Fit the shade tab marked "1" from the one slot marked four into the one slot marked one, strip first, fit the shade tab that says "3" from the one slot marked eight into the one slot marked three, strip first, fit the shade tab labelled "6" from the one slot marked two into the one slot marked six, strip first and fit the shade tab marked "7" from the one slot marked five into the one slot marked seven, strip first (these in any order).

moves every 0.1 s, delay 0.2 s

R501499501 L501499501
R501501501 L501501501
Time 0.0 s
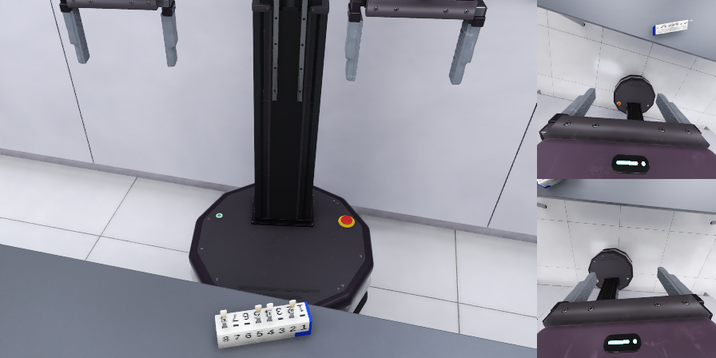C541 R453590413500600500400500505110e395504455 L539580387500600500400500505110e599495429

R500507501e501507498 L500507501e498508499
R500514501e501515499 L500514501e498516499
R500519501e501521498 L501520501e499521499
R501524501e501522497 L501524501e499523498
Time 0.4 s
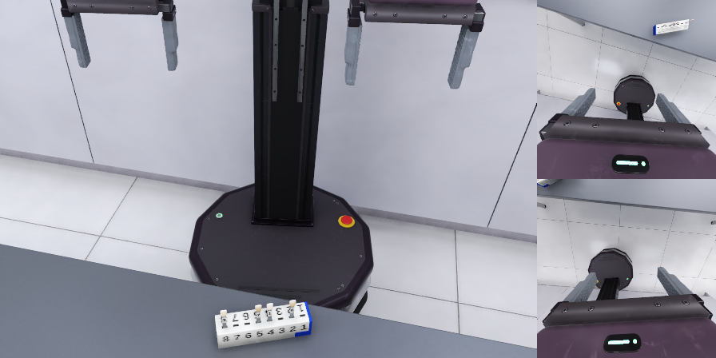C541 R453593413500600500400500505110e395505455 L539583387500600500400500505110e599496429

R501526501e501523497 L501526502e499524497
R501522501e501522498 L500522501e499523498
R500519501e501521499 L500519501e498521499
R500520502e501521499 L500520501e498521499
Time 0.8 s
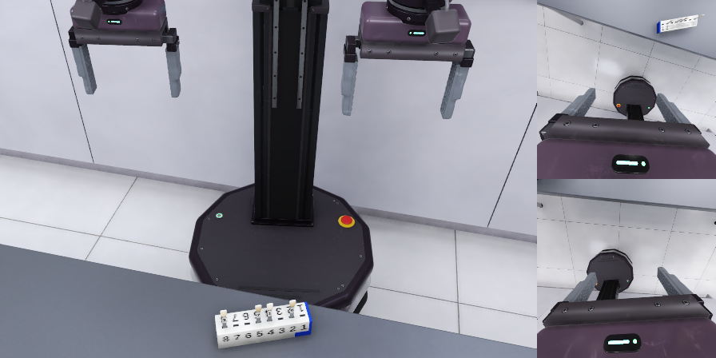C541 R453604413500600500400500505110e395515455 L539594387500600500400500505110e599506429

R500521502e501521498 L501521502e499522499
R501519501e501520498 L501519501e499521499
R501518501e501520498 L501518501e498520499
R501519501e501520498 L500519501e498521499
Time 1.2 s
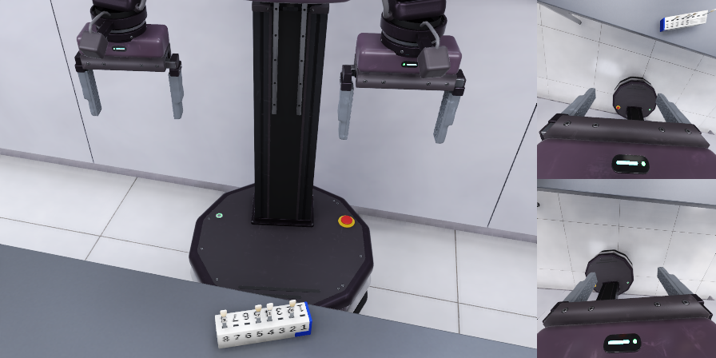C541 R453613413500600500400500505110e395524455 L539603387500600500400500505110e599515429

R500519501e501520499 L500519501e498521499
R500515501e501519500 L500515501e498519500
R500508501e501513500 L501509501e499513500
R501502501
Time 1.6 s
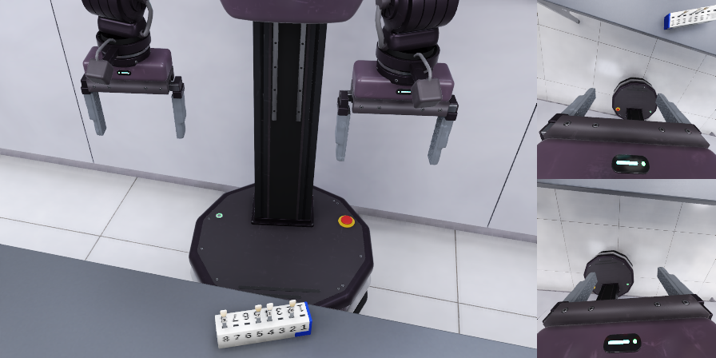C541 R453621413500600500400500505110e395533455 L539611387500600500400500505110e599524429

hold
hold
hold
hold
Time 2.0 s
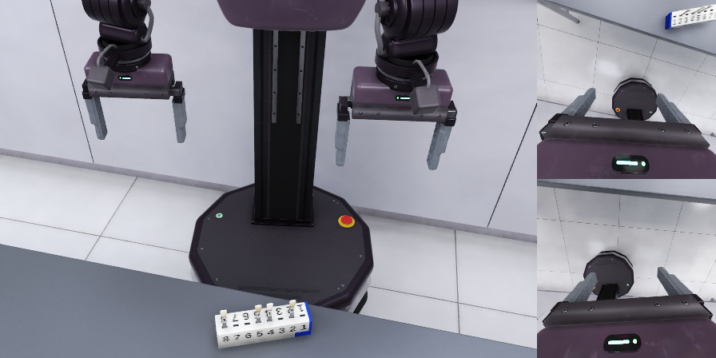C541 R453623413500600500400500505110e395536455 L539613387500600500400500505110e599527429

L497500497498504501460
L493501492497508503460
L489501487495512504460
L487502484494515505500
L485502482494516506460
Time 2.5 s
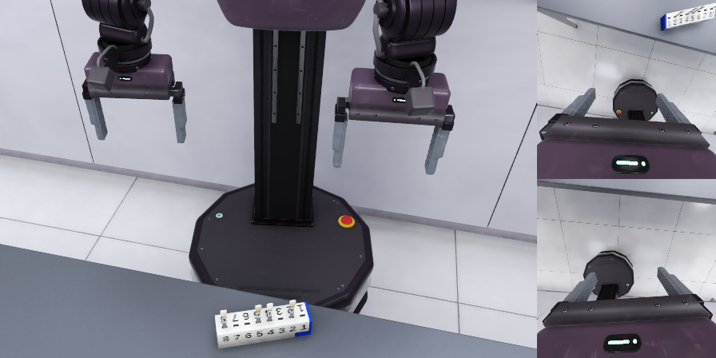C541 R453623413500600500400500505110e395536455 L538613385498600498401498511110e599528429

L485502482494517506460
L486503483493517506460
L486503483493516506460e498503497
L486502483493516506467
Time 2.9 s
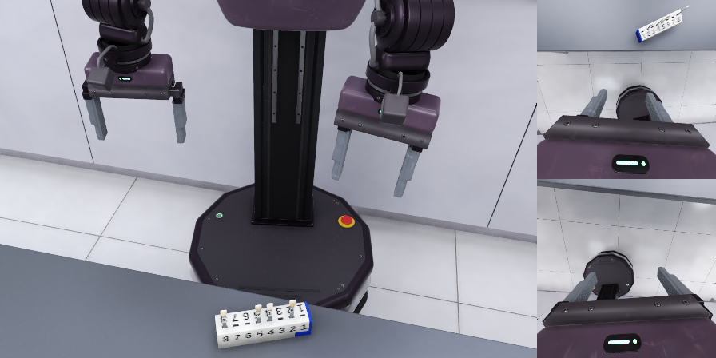C541 R453623413500600500400500505110e395536455 L531614377488599491407492535063e598530427

L485502483493516506500
L485503483494516506500
L485503483494516505500
L486503484493516506500
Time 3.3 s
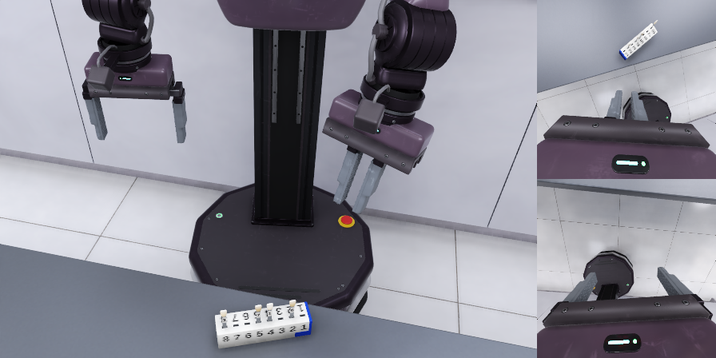C541 R453623413500600500400500505110e395536455 L525616369477596485419489558016e598531426

L486503485493517506500
L486503485493516506500
L486504484494516506500
L486505484494516506500e489507493
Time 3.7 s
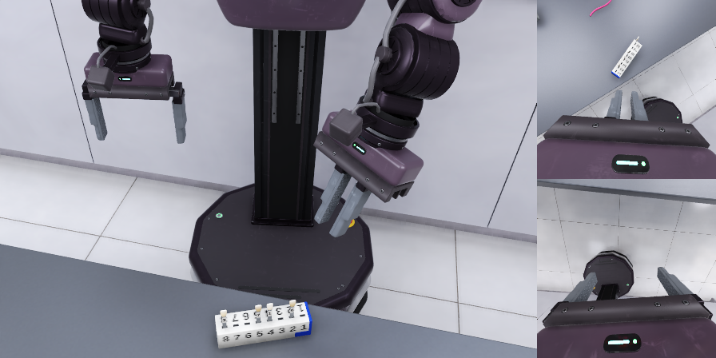C541 R453623413500600500400500505110e395536455 L518617361465592484438490578016e596535424

L486505485493516506500
L486505486493516505500
L487506487494516505500
L489506489495513505500
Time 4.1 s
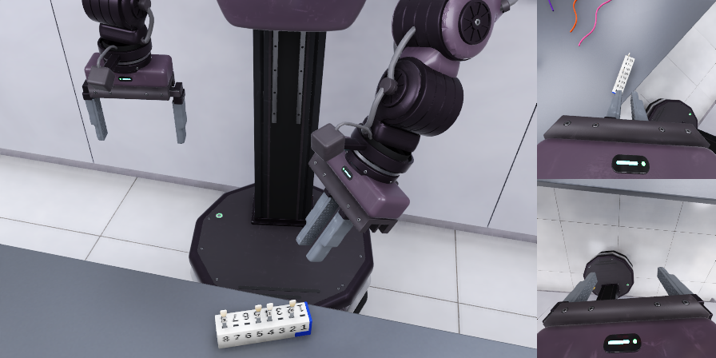C541 R453623413500600500400500505110e395536455 L511620354453587486460494591016e593538421

L493505492496510504500
L496502496497506503500
L498501498498503501500
hold
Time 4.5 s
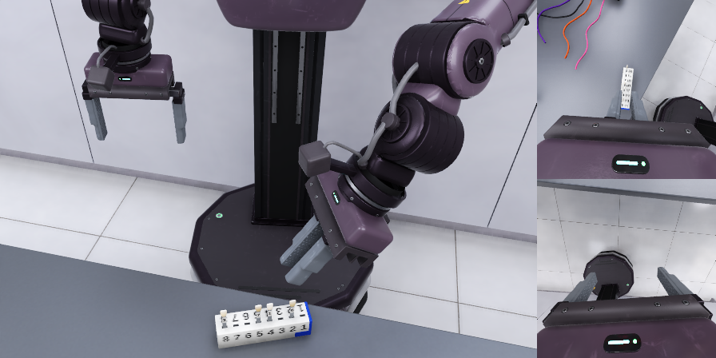C541 R453623413500600500400500505110e395536455 L506622349445583490480499598016e588542418

hold
hold
hold
hold
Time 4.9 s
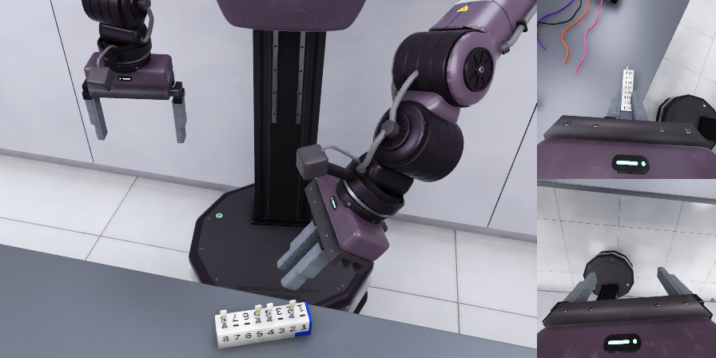C541 R453623413500600500400500505110e395536456 L506623348444582490483500599016e588543418

L501499502
hold
L501498502
hold
L501499501
L501501501500500501500
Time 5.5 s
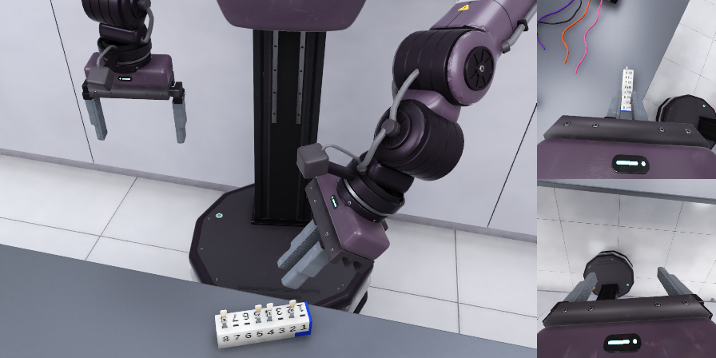C541 R453623413500600500400500505110e395536455 L506623348444582490483500599016e588543418

L503511502
L504520502
L504519502
L503512501
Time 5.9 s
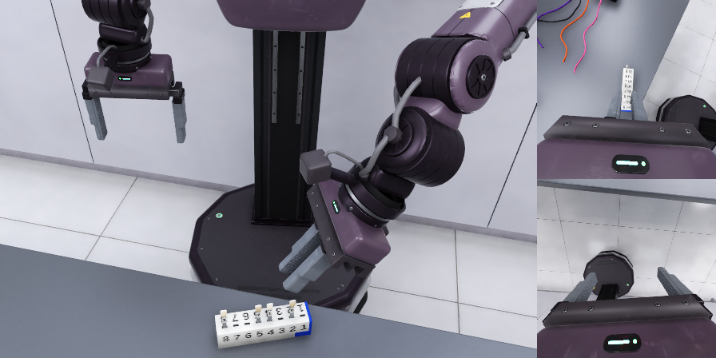C541 R453623413500600500400500505110e395536455 L507626348443582490483500599016e589544418

L502506501
hold
hold
L500500501
